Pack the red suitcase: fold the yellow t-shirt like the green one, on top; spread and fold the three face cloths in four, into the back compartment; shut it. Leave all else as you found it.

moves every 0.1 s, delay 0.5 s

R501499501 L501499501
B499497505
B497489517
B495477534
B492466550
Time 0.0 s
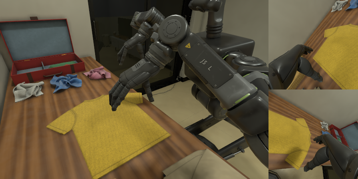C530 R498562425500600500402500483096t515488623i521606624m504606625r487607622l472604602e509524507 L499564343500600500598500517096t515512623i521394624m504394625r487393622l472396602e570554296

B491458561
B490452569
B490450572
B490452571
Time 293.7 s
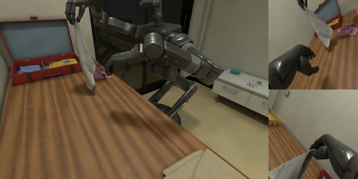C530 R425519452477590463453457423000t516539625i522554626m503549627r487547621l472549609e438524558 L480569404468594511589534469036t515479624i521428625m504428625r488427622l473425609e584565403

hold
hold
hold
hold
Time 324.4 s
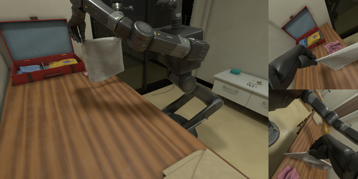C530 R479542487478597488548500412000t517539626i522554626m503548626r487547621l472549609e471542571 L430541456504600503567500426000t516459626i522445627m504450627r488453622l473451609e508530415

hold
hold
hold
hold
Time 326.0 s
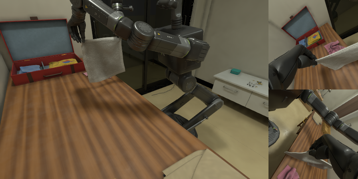C530 R479542487478597488548500412000t517539626i522554626m503548626r487547621l472549609e471542571 L430541456504600503567500426000t516459626i522445627m504450627r488453622l473451609e508530415

hold
R501506499 L501506498502500501500
R500514497501500501500 L500515496504500503500
R499525496503500502500 L500526493506500504500
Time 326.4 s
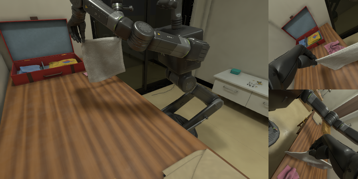C530 R479542487478597488548500412000t517539626i522554626m503548626r487547621l472549609e471542571 L430541456504600503567500426000t516459626i522445627m504450627r488453622l473451609e508530415

R499530494504500502500 L500531492507500505500e505532470
R501534493504500502500 L504533489507500504500
R504533492503500502500 L508532487507500504500
R509532489503500502500 L512529483506500504500
R512530485503500502500e497508491 L514527480506500504500
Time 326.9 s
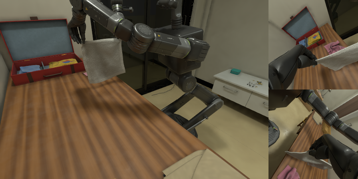C530 R479543487478597488548500412000t517539626i522554626m503548626r487547621l472549609e471544572 L430543456503600505567502426000t516459626i522445627m504450627r488453622l473451609e508533412

R514526481503500502500 L515524477505500503500
R515524479503500502500 L516523475505500502500
R516523477503500502500 L517522474504500502500
R516521476503500502500 L517520475505500503500
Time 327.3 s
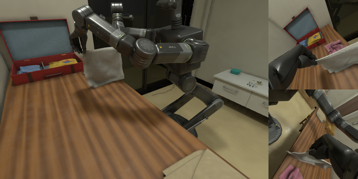C530 R478556484476597493548505412000t517539626i522554626m503548626r487547621l472549609e470549571 L430555453497599513567512426000t516459626i522445627m504450627r488453622l473451609e511546400

R517520475503500502500 L517520475505500503500
R517520475503500502500 L517520474505500503500
R517520475502500502500 L517520474504500502500e526518482
R517521476502500502500 L517521474504500503500e526517484
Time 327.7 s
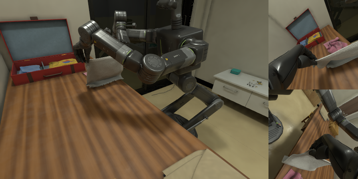C530 R482567479473596497547510412000t517539626i522554626m503548626r487547621l472549609e469552566 L435566446492598521566520428000t516459626i522445627m504450627r488453622l473451609e518558388

R517521477502500502500 L516522476504501503500e526517486
R517522477503500502500 L515524477505501503500
R515523477 L515523478505500503500
R515523478502501501500 L515524478505500503500
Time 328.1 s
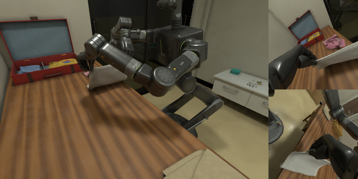C530 R488577468470595501547516413000t517539626i522554626m503548626r487547621l472549609e467554555 L442576435488595527565528429000t516459626i522445627m504450627r488453622l473451609e528568380

R515523479502501501500 L515524478505500503500
R515523479502500502500 L514524478505500503500
R515523478502500502500 L515523478504500502500
R516522477502500502500 L515522477504500502500
